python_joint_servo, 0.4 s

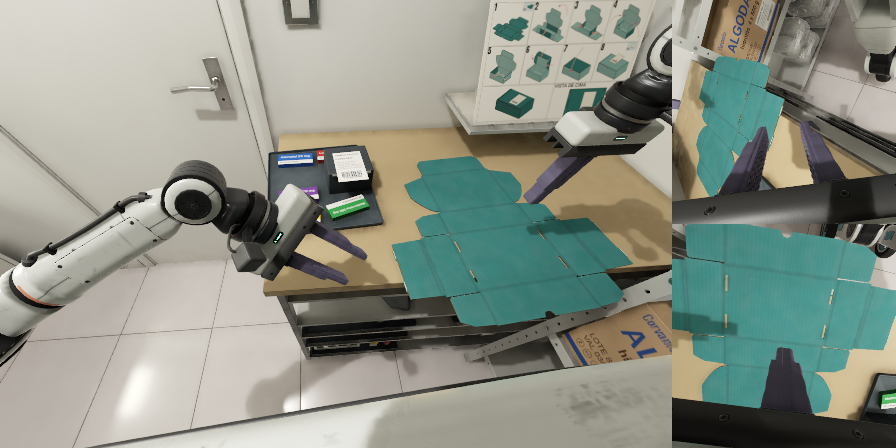R joints 86 79 -78 99 92 -93 21, 435 -440 995, 7 5 -100, 0 100 5, 0. L joints 52 32 -61 116 83 -67 96, 355 -63 960, -9 -71 -70, -45 65 -61, 44. Torso joints 390. Base. Head -8 52. Camera 146 -10 1352, 61 -9 -79, -14 -99 0
right.servo_j([1.502, 1.370, -1.369, 1.735, 1.603, -1.622, 0.369])
right.gripper.move(0.000)
left.servo_j([0.911, 0.553, -1.073, 2.031, 1.442, -1.162, 1.676])
left.gripper.move(0.044)
torso.move(0.390)
base.move(0.000, 0.000, 0.000)
head.move(-0.139, 0.909)

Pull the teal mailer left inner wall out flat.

right.servo_j([1.501, 1.372, -1.368, 1.739, 1.605, -1.621, 0.371])
left.servo_j([0.911, 0.551, -1.074, 2.029, 1.442, -1.162, 1.675])
base.move(0.001, 0.000, -0.065)
head.move(-0.142, 0.908)
